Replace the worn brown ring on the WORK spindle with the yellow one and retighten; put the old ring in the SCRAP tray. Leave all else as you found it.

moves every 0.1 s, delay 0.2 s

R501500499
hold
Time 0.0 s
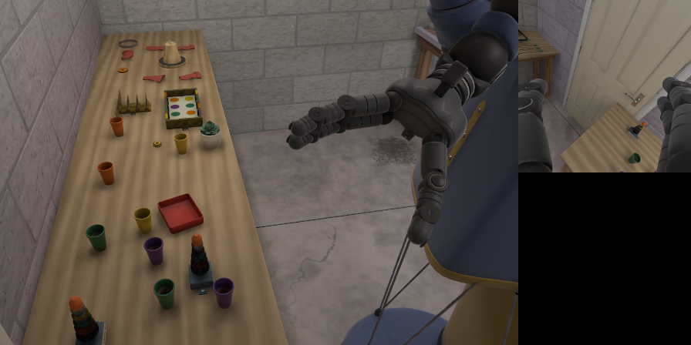C538 R531577348430529435429469563152t500408677i515590678m485590678e557475472

hold
R501499499
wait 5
R501500499500500499500t500501500i500499500m500499500
R500501500497502494500t500509500i500491500m500491500
R498502502493505488500t500512500i500488500m500488500
R494506505489508481500t500511500i500489500m500489500
R491509508486510474500t500509499i500490499m500490499
R488513512484513470500t500507499i500489499m500489499e469520534
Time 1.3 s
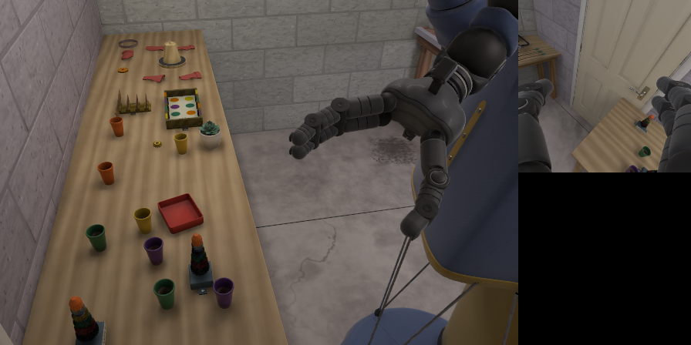C538 R530579349431535437430488570136t500420677i515578679m485578679e553477476

R484517515484516468500t500506500i500489500m500489500e470522534
R483520516484519467500t500506500i500488500m500488500e469525533
R481522518484521467500t500507500i500488500m500488500e469527532
R480522518485522469500t500508500i500488500m500488500e472527529
R480522518487523470500t500508500i500488500m500488500e474527526
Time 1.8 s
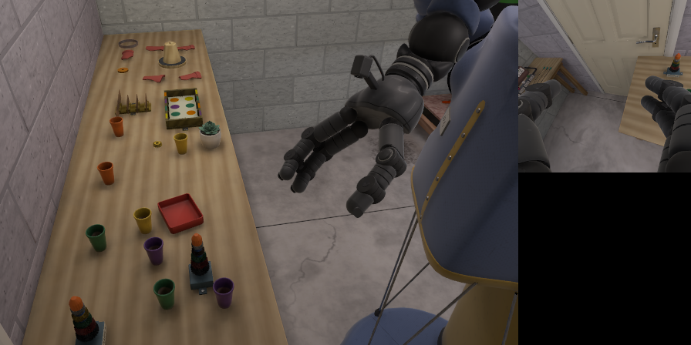C538 R521590358440556443467547582109t500430677i515561678m485561678e536490494

R481522518488525470500t500509500i500488499m500488499e478526522
R480522518488528471500t500509500i500488494m500488494
R480523517490529473500t500509500i500488488m500488488
R480522517491530474500t500509500i500487484m500487484
R480522518492531475500t500510499i500489488m500489488
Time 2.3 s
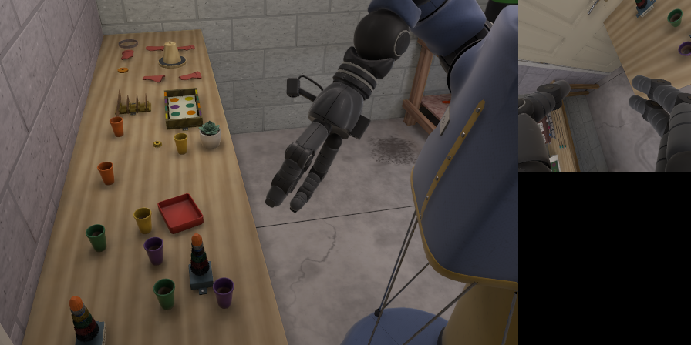C538 R509603369452575455539564566076t500443677i515542672m485542672e524503505

R480523518493533476500t500512492i500489493m500489493e485521508
R479523518494534478500t500512488i500497498m500497498e487519503
R480523517496535480500t500512484i500495499m500495499
R480523517496536481500t500511489
R480523518496536484500t500509494
